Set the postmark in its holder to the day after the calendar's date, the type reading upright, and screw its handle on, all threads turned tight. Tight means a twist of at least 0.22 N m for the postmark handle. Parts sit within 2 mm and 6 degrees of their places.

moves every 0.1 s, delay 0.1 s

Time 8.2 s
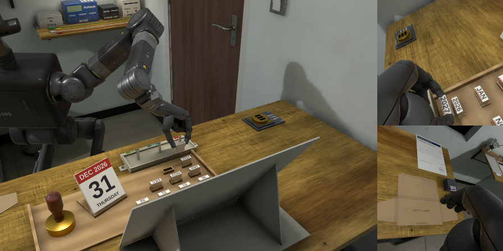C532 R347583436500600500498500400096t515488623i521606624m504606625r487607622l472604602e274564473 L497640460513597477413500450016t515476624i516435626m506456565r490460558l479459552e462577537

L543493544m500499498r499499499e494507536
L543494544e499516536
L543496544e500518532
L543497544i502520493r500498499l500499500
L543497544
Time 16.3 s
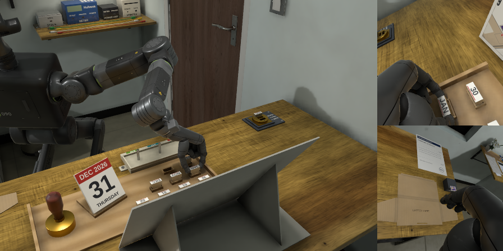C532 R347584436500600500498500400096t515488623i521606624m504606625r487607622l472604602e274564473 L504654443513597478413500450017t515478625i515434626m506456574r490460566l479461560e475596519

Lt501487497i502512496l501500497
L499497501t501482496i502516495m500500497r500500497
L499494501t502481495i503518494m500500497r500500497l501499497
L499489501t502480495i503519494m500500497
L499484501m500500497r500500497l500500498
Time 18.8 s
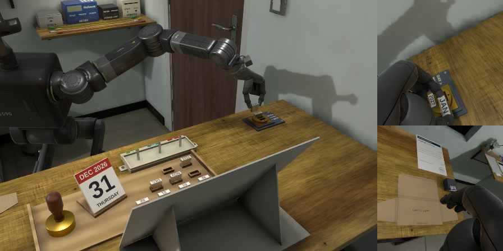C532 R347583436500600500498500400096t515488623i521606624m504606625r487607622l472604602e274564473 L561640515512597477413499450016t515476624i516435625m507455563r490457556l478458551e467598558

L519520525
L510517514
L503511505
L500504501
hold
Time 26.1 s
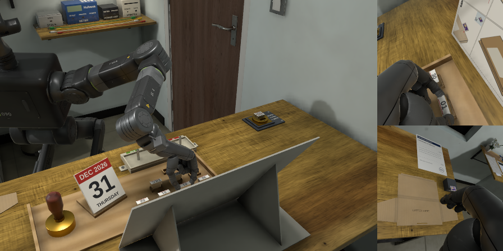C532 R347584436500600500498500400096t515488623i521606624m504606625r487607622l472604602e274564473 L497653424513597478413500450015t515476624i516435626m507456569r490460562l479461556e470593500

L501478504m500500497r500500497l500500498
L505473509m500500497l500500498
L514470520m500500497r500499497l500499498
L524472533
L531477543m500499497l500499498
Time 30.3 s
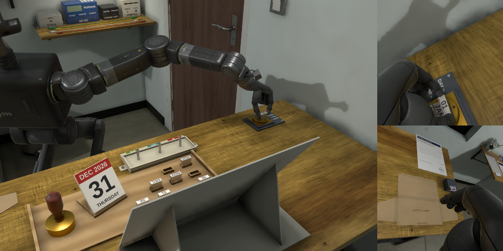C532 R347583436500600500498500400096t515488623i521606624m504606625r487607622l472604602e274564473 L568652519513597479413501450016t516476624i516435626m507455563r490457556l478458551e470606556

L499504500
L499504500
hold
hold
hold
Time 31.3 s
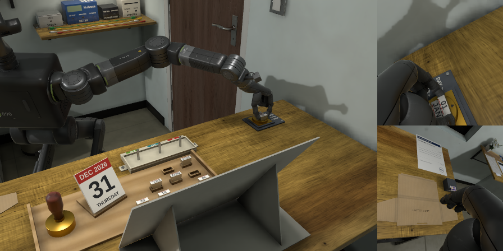C532 R347583436500600500498500400096t515488623i521606624m504606625r487607622l472604602e274564473 L568653518513597479413501450019t516478624i516432626m507455563r490457556l478458551e471606556

L499482501t500502500i500498500
L499481501t500506500i500492500m500501503r500501502l500501501
L499483500t500508500i500489500m500501507r500500504l500501504
L499489500t499505500i499492500m500502507r500501504l500501503
L499494500m499501507r500501503l501501505
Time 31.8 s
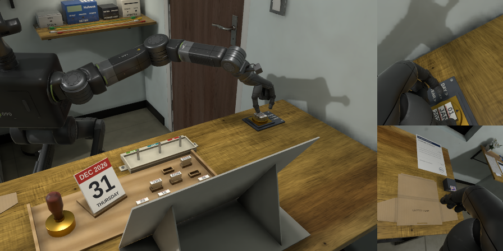C532 R347583436500600500498500400096t515488623i521606624m504606625r487607622l472604602e274564473 L568646519513597479413501450030t516485624i516422626m507457569r490458560l478460554e470604556

Lm499500505r500503504l500500503
Lr500502504l500500503
hold
Lt500501500i500498500m500500501l501500501
Lt500506501i502491501m500499512r500500501
Lt500516501i505484501m499486535
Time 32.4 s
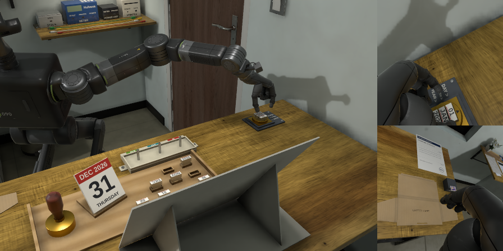C532 R347583436500600500498500400096t515488623i521606624m504606625r487607622l472604602e274564473 L568646519513597479413501450032t515486625i515420626m506457574r490460564l478460558e470604556

Lt500522499i505478498m499463546r500500501l500501501
Lt500520497i506485498m501443536
Li504490498m502454516
Lt500505499m501472502
hold
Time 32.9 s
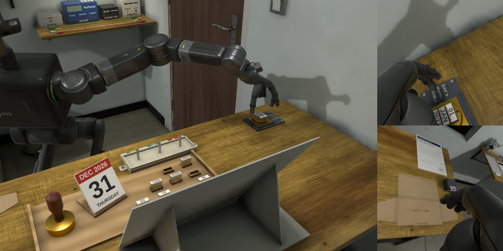C532 R347583436500600500498500400096t515488623i521606624m504606625r487607622l472604602e274564473 L568646519513597479413501450096t515512623i523395625m506400626r490460566l478461559e470604556

Lm500496499
hold
L496491498500501500500t500490501i501505501m500506500
L491479494501504500500t500489501i501510501m500511500
L482469486501508501500t500488500i500512500m500512500
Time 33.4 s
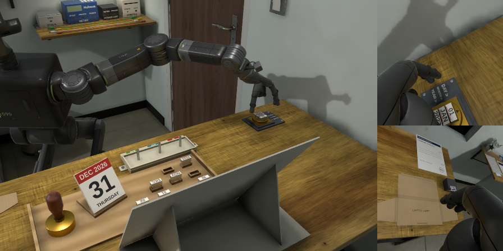C532 R347583436500600500498500400096t515488623i521606624m504606625r487607622l472604602e274564473 L567643518513597479412502452089t515504624i524401626m506400625r490460566l478461559e470603556

L471467476501511501500t500489500i500511500m500512500
L461471468502513501500t500488500i500512500m500512500
L456477463502514501500t500493500i500505500m500511500
L455483462502514501500t500495500i500504500m500505500
L455487461501515501500i500501500m500501500
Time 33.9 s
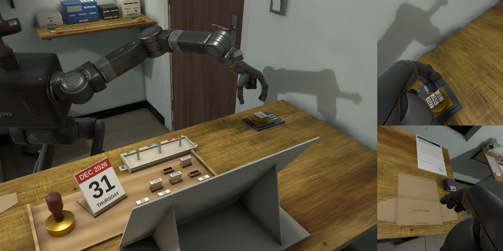C532 R347583436500600500498500400096t515488623i521606624m504606625r487607622l472604602e274564473 L549630502508598480404502472059t515490624i524415625m506417625r490460566l478461559e465597560

L454489461502516501500t500492500i500505500m500502500r500499499l501500499
L453491461502516501500t500499500i500501500m500501500r500500501l501500500
L453493460502516501500t500493500i500504500m500505500r500500499l501500500e498493497
L453494460502517501500t500503500i500501500m500501500r500500501l500500501
L454495461502518501500m500499500
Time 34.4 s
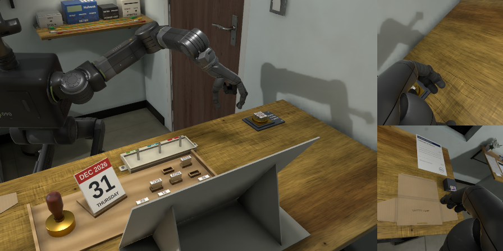C532 R347584436500600500498500400096t515488623i521606624m504606625r487607622l472604602e274564473 L527626483502599483400502498049t515484624i524419625m506420625r490460565l479461559e463593560

L453496460502518501500i500499500m500498500
L453496460502518500500
L453497460502518500500
L453497461502518500500
L453498461503518500500
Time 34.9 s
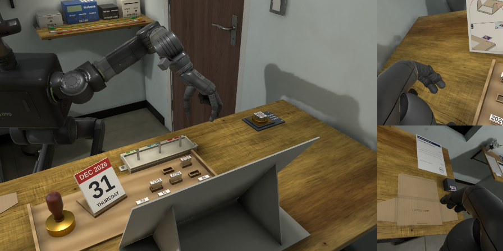C532 R347583436500600500498500400096t515488623i521606624m504606625r487607622l472604602e274564473 L504625463497599487404501529055t515488624i524418625m506418625r490460566l479461560e466593553

L453498461502518500500
L453499461502518500500
L453499460502518499500
L453499460502518499500
L453499461501517499500
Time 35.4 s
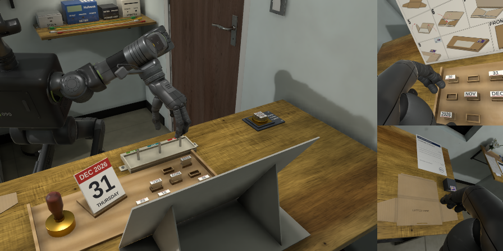C532 R347584436500600500498500400096t515488623i521606624m504606625r487607622l472604602e274564473 L481625443496600494418500557055t515488624i524418625m506418625r490460566l479461560e472593538

L453499461501517499500e502491463
L453498461501517499500e495483463
L453498461501516499500e490477463
L452499461501516499500e485475462
L452499461500516499500
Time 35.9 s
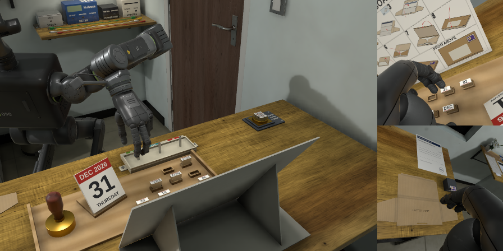C532 R347583436500600500498500400096t515488623i521606624m504606625r487607622l472604602e274564473 L458625423497600498437500577055t515488624i524418625m506418625r490460566l479461560e469583519

L453499461500515499500
L453499461500514499500
L452500461500513499500
L451501460500513499500
L455501463500511499500e478496457
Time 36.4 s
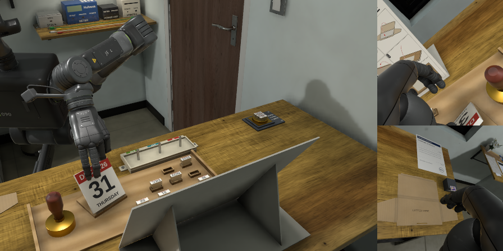C532 R347584436500600500498500400096t515488623i521606624m504606625r487607622l472604602e274564473 L435626404499600501457499590055t515488624i524418625m506418625r490460566l479461560e457573499

L460501467499507499500e484505459
L470502475499504500500e490509467
L480502484e494508478
L490501493499500500500e497505488
hold
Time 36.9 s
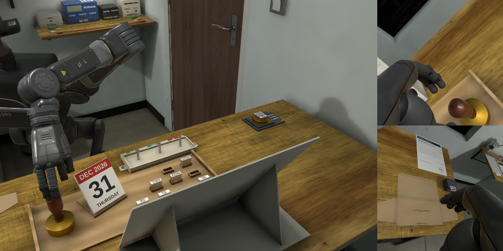C532 R347584436500600500498500400096t515488623i521606624m504606625r487607622l472604602e274564473 L422628392500600501463499593055t515488624i524418625m506418625r490460566l479461560e452576485

hold
hold
hold
L498508502t500494500i500506500m500506500
L497516503t500488500i500511500m500511500
L498522503t500488500i500512500m500512500
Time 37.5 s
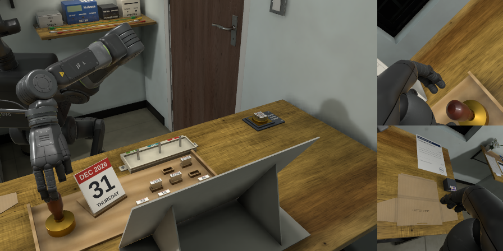C532 R347584436500600500498500400096t515488623i521606624m504606625r487607622l472604602e274564473 L421630392500600500463500593049t515485624i524422626m506422625r490460566l479461560e452577484

L499520502t500489500i500513500m500512500
L499516501t500490500i500506500m500505500
L499510501t500503500i500503500m500505500
Lt501494498i499505498m500503498
Lt502480494i498511497m500510496r500500497l500500498
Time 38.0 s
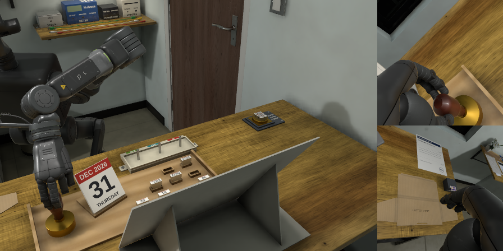C532 R347583436500600500498500400096t515488623i521606624m504606625r487607622l472604602e274564473 L421638393500600500463500593029t515477625i524433626m506433626r490460566l479461560e453578483

Lt503467489i498516495m500514494l501500497
L499499502t503466487i498518494m499515494r500500497
Lt504466487i497519494m499517494r500500497l501499497
Lm499517493r500500497
Lr500500497l500500498
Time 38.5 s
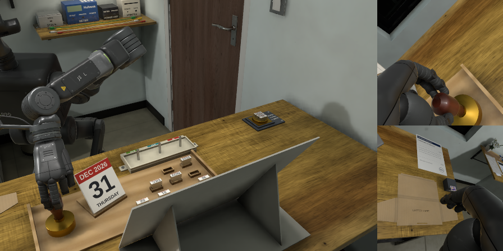C532 R347584436500600500498500400096t515488623i521606624m504606625r487607622l472604602e274564473 L421639393500600500463500593025t515474624i524434625m506434625r490460562l479460556e453578483

Lr500500497l500500498
hold
L499498501r500499498l500499498
L499495501
L499487501
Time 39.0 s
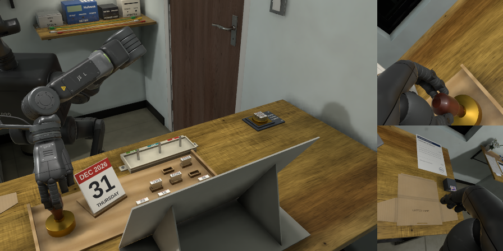C532 R347584436500600500498500400096t515488623i521606624m504606625r487607622l472604602e274564473 L421638393500600500463500593025t515474624i524434626m505434625r490459558l478459552e453578483

L499475501r500499498l500499499
L498462501
L498452501e496495502
L499450501t503466486r499498499l500500499e498498499
L500459501
